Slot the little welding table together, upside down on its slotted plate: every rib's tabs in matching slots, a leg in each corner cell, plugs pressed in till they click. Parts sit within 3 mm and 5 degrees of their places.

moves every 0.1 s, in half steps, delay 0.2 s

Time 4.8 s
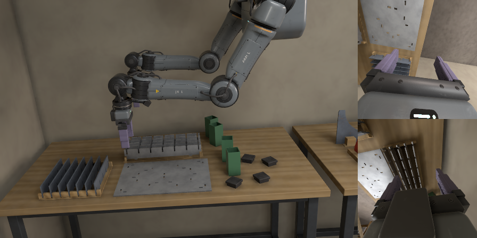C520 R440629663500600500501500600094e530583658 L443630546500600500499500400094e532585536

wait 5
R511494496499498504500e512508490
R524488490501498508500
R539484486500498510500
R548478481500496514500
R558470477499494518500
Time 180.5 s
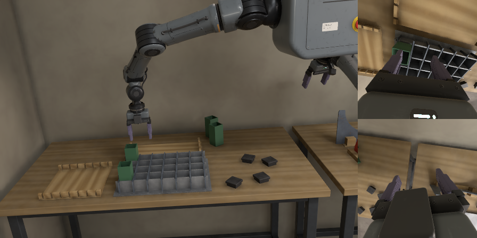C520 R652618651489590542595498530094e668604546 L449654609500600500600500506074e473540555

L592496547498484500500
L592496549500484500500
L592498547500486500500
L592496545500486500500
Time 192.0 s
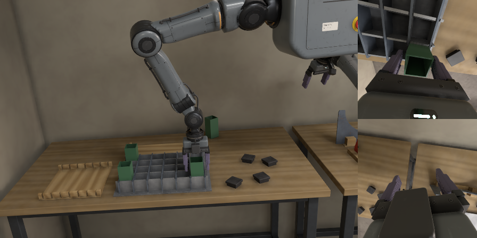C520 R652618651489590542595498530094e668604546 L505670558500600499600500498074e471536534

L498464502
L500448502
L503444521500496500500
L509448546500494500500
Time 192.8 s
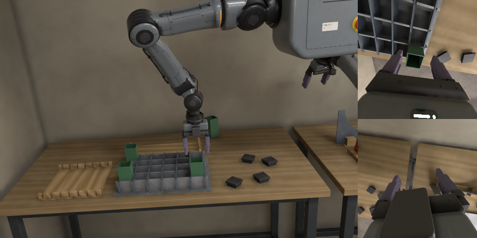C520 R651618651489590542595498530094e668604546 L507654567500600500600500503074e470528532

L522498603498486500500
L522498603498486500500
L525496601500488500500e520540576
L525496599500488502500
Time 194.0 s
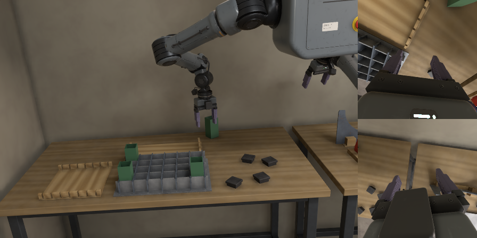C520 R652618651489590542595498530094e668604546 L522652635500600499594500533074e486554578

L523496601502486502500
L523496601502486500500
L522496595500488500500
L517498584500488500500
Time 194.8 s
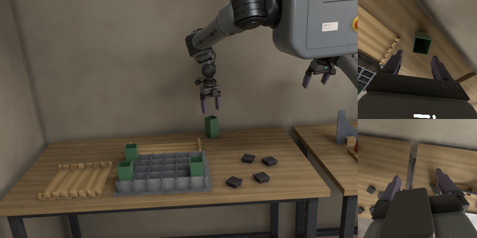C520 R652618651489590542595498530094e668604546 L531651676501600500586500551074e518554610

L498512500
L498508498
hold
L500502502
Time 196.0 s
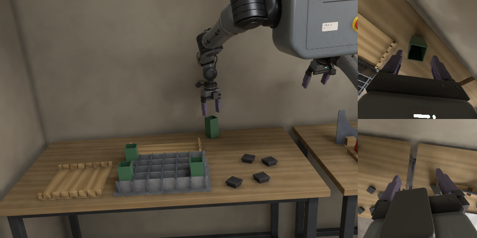C520 R652618651489590542595498530094e668604546 L531657679499600500585501552074e529555614

L500522500
L500524500
L501520504
Re500498500 L497524504e520508499
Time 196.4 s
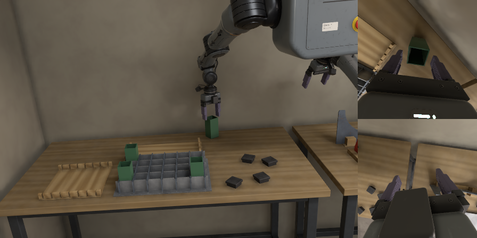C520 R652618651489590542595498530094e668604546 L531661679500600500586500551074e537557615

L494530499500500500500e526510492
L502530500e528516488
L500538490
L494530485
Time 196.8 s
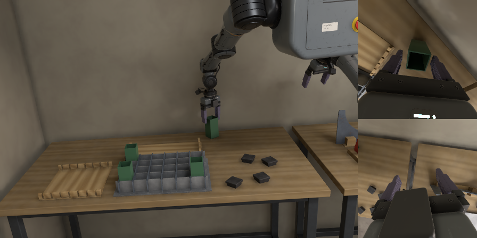C520 R651618651489590542595498530094e668603546 L530666681499600504586499552074e543559616

L494516487492502501500
L499506496e494498501
hold
hold
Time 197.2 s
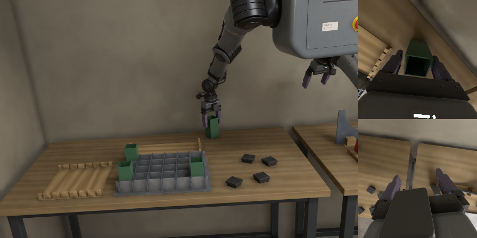C520 R652618651489590542595498530094e668604546 L531671679500600500586500551074e546562614

hold
L500500500500500500460
L498500500500500500460
L498500500500500500460
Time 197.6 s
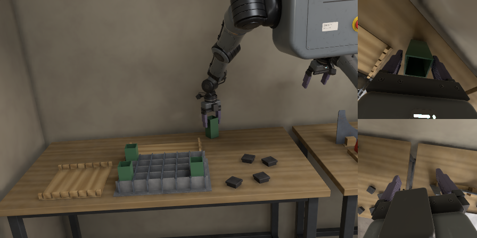C520 R652618651489590542595498530094e668604546 L531671679500600500586500551074e545562614

hold
hold
L500500500500500500460
L500500500500500500490
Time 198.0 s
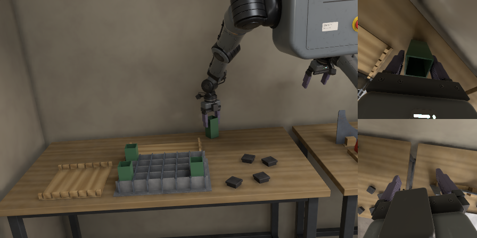C520 R652618651489590542595498530094e668604546 L531671679500600500586500551058e545562614

L500500500500500500490
L500500500500500500490
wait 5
L500488500
L499476496
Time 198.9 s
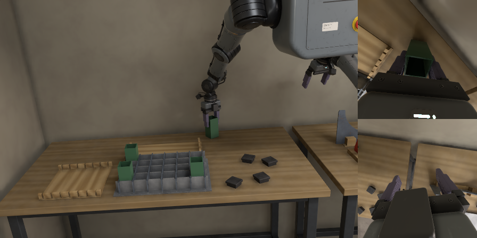C520 R652618651489590542595498530094e668604546 L531671679500600500586500551055e545562614

L492466489500502500500
L489462478500506500500
L486458463500508498500e380458479
L481462440500512498500
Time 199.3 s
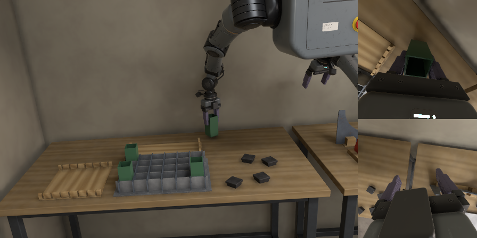C520 R652618651489590542595498530094e668604546 L530667677499600500587501550055e536556616

L474466421500516498500
L470474408498518498500
L471478404498520498500
L471480402500520500500
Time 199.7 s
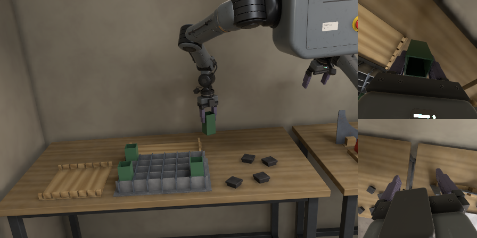C520 R652618651489590542595498530094e668603546 L526660665499600500591500542055e509547607

L469482400498520500500
L469484400498520500500
L469482404498520500500
L469482404498520500500
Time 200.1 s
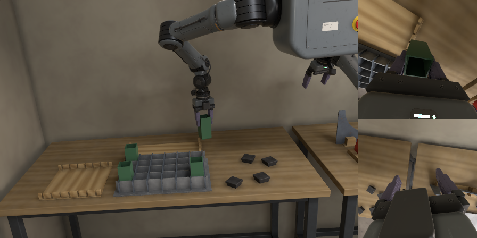C520 R652618651489590542595498530094e668603546 L518656641499600500597501526055e490542592

L467482404500520500500e453472426
L469482404500518498500
L470482410498518498500
L474486421498520500500
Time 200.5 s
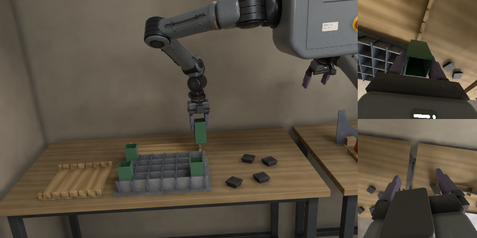C520 R652618651489590542595498530094e668604546 L512652619499600500599501511055e478536576

L479496438500516500500
L485512455500508500500
L490520472
L496516489
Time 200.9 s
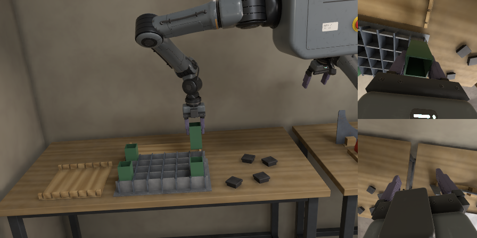C520 R652618651489590542595498530094e668604546 L507651603500600500600500498055e472532560

L498510498
L500504502
L500500502
hold
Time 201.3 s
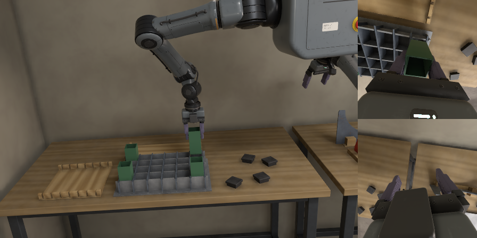C520 R652618651489590542595498530094e668604546 L506655601500600500600500498055e472534558

hold
L500504500
L500510500498500502500
L500510500
L500510502
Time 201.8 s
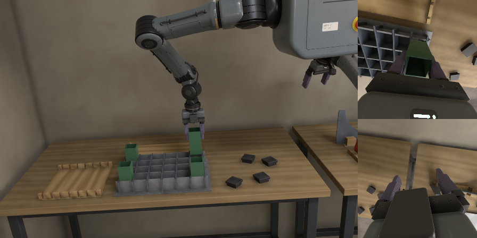C520 R652618651489590542595498530094e668604546 L506656601500600500600500498055e472534559

L500514500
L500520500
L500524500
L500528500
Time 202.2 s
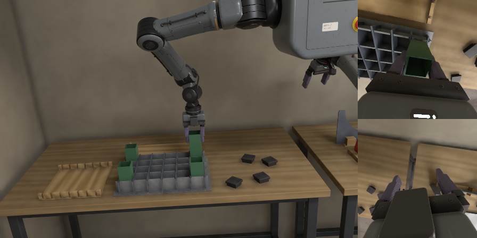C520 R652618651489590542595498530094e668604546 L506659601499600499600501498055e473536561

L500528500e509514518
L500528500e509512518
L500524500e508512513
L498520500e505512507
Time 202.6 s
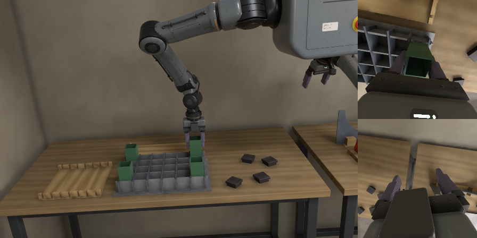C520 R652618651489590542595498530094e668604546 L506666601499600499600501498055e475539564

L498508502e503506505
Le501502504
hold
hold
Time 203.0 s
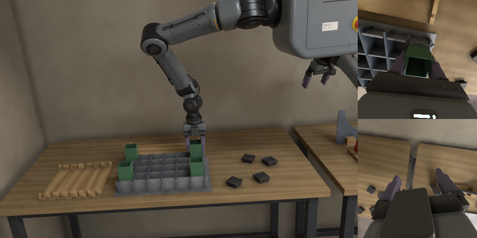C520 R652618651489590542595498530094e668603546 L506670601500600499600500498055e476541566

L500496500
hold
hold
hold
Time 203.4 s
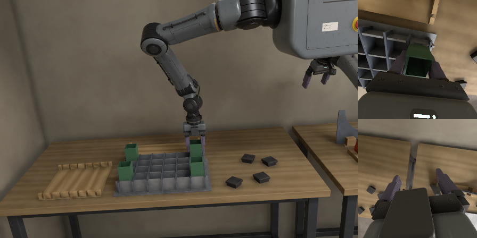C520 R652618651489590542595498530094e668604546 L506670600499600499600501498055e476541566

L500500502500500500513
hold
hold
hold
hold
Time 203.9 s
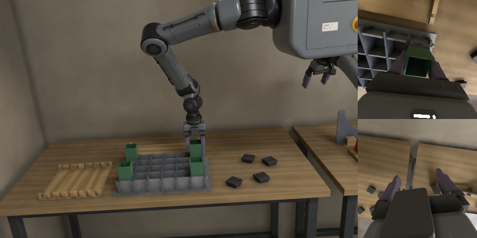C520 R652618651489590542595498530094e668604546 L506670601499600499600500498056e476541566

L500492498
L500480500
L498462500
L500448498
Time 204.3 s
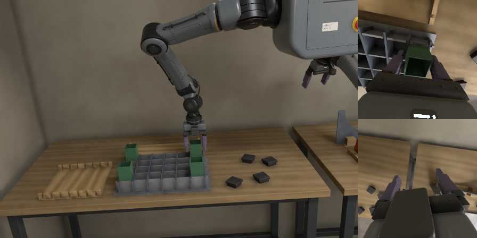C520 R652618651489590542595498530094e668604546 L506669601499600499600501498068e476541566

L510444485500506500500
L523450467500514500500
L541470444500522500500
L554492428500530500500
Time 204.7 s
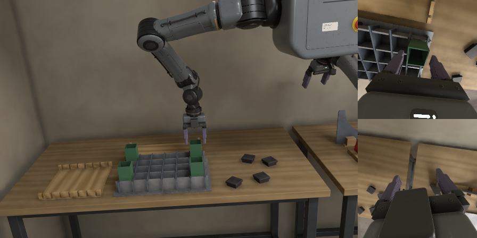C520 R652618651489590542595498530094e668604546 L507659600499600499600501496068e473536561

L559508422500534498500
L557518424500534498500
L557528424500532500500
L557536424500532500500e509538497
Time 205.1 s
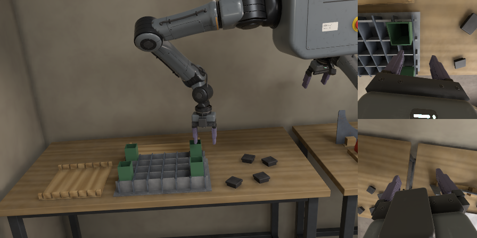C520 R652618651489590542595498530094e668604546 L518656585499600500597500475068e472535554

L557538422500534500500e509544493
L557538422500534500500e512546498
L551532435500530498500e513542496
L541528446500528498500e511538492
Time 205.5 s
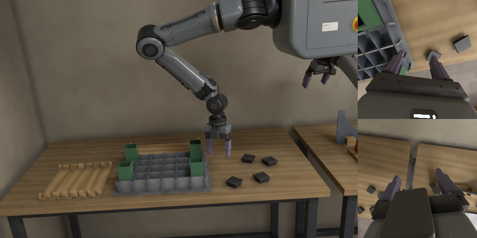C520 R652618651489590542595498530094e668604546 L530663568499600500587501451068e473543554

L529526460500520500500e513536494
L521526471500510500500e512528504
L512522486
L503518494
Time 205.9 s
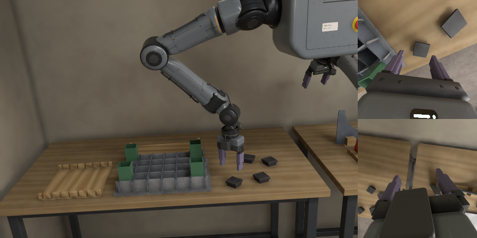C520 R652618651489590542595498530094e668604546 L540670556499600500576500435068e476552553

L500512498
L500506500
hold
hold
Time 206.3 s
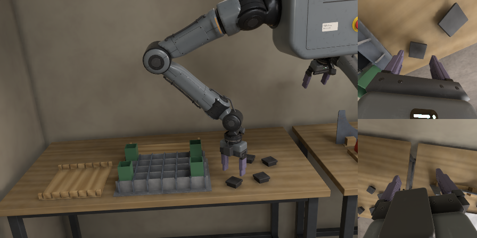C520 R652618651489590542595498530094e668604546 L541674554500600500575500433068e478555554

L500512500
L500526500
L502536498
L500540498
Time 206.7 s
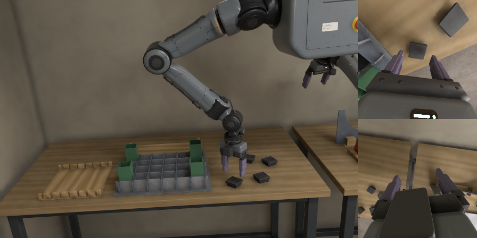C520 R652618651489590542595498530094e668604546 L541675554500600500575500434068e478556555

L500532500
L500520500
L500510500
L498504500
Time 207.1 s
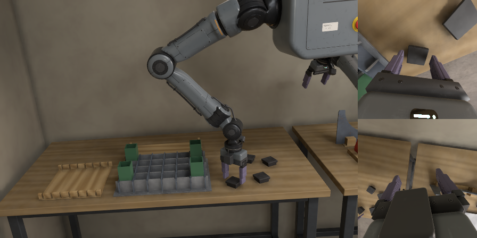C520 R652618651489590542595498530094e668604546 L541683554500600500575500433068e481561557

hold
L500500500
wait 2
L500500500500500500460
L500500500500500500460
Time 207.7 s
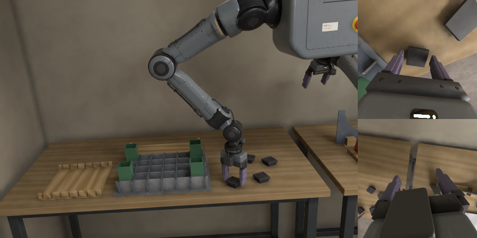C520 R652618651489590542595498530094e668604546 L541684554500600500575500434068e482562557

L500500500500500500460
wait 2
L500500500500500500460
L500500500500500500490
L500500500500500500490
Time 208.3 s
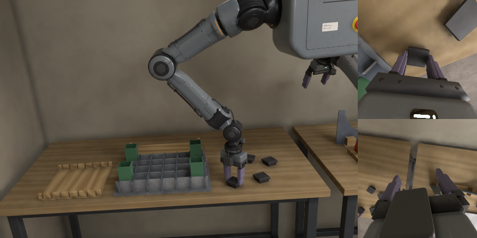C520 R652618651489590542595498530094e668604546 L541684554500600500575500434049e482562557

L500500500500500500490
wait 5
L500486500
L498470502
L489458506500498500500
L480448509500496500500
L465438515500494500500
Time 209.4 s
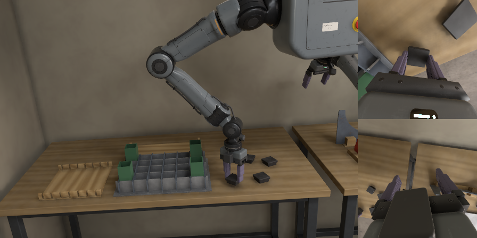C520 R652618651489590542595498530094e668604546 L541680554500600500575500434049e480560556

L454430521500492500500
L447424526500490500500
L443422527500488500500
L434432530500488500500
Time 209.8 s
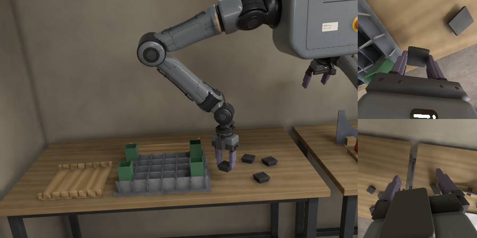C520 R652618651489590542595498530094e668604546 L533665558500600500578500438049e474547549

L424444533498486500500
L415466539498484500500
L408486542500482500500
L406496544500482500500
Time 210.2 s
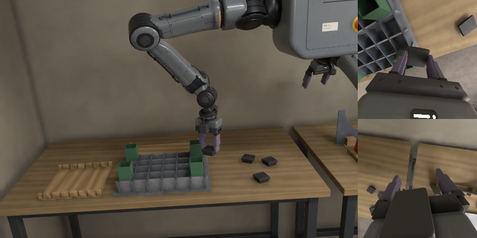C520 R652618651489590542595498530094e668604546 L517651565500600500584500446049e470531535

L406496544500482502500
L406496544500482502500
L406496544500482500500
L406494544500482500500
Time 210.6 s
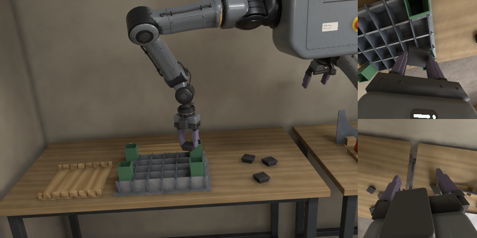C520 R652618651489590542595498530094e668604546 L497650574500600500591500458049e470526530

L406494546500482502500
L406496546500482502500
L406496544502482500500
L406496542502482500500
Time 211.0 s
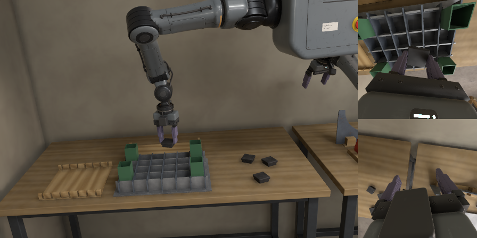C520 R652618651489590542595498530094e668604546 L475649584500600499596500472049e470525532

L406496542500482502500
L408494546500482502500e500514549
L410496545500482500500e503514557
L419496538500482502500
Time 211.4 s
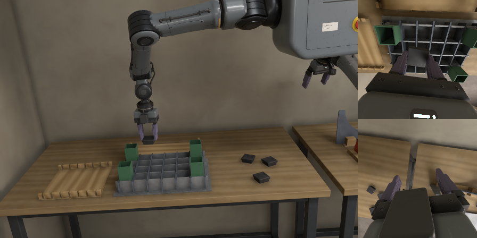C520 R652618651489590542595498530094e668604546 L454648593500600500599500485049e470528539

L433502530500484502500
L450514522500490502500
L467524515
L485524506
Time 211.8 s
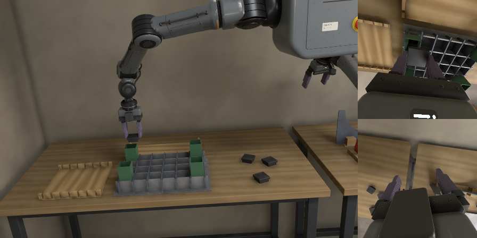C520 R652618651489590542595498530094e668604546 L438648601500600500600500498049e471532551

L496518501
L498512500
L500506500
hold
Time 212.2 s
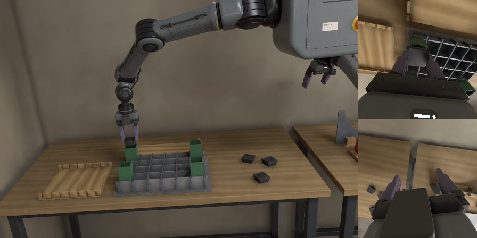C520 R652618651489590542595498530094e668604546 L435653602499600499600501498049e472536557

hold
L500506500502500498500
L500514500
L500516498
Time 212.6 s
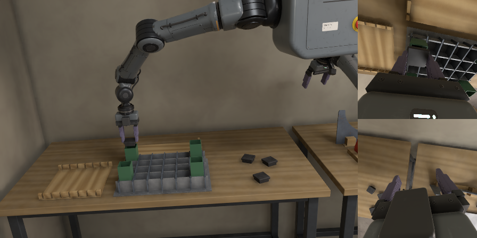C520 R652618651489590542595498530094e668604546 L435653602499600500600501498049e473537557

L500512498
L500512500
L500514500
L502516500
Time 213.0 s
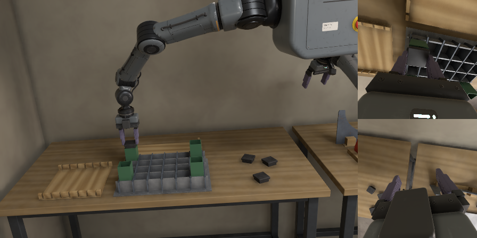C520 R652618651489590542595498530094e668604546 L435656602500600501600500498049e473538558

L500516500
L500520500
L502524498
L502524498
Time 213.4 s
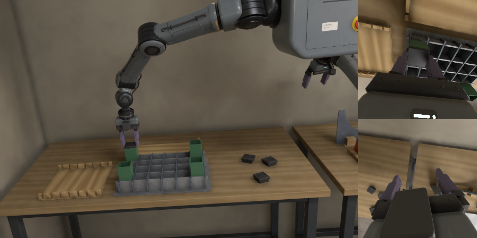C520 R651618651489590542595498530094e668603546 L434658602500600500600500499049e474540559

hold
L502514498
L502506498
L502498498
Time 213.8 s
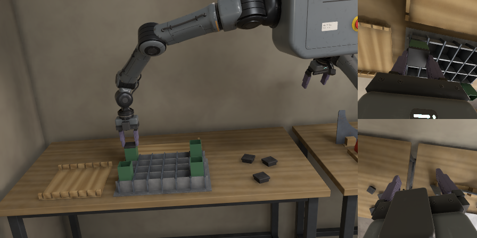C520 R651618651489590542595498530094e668603546 L434658602501600500600499499049e474540560

L502494498
L500496500
L498502502
L498504502
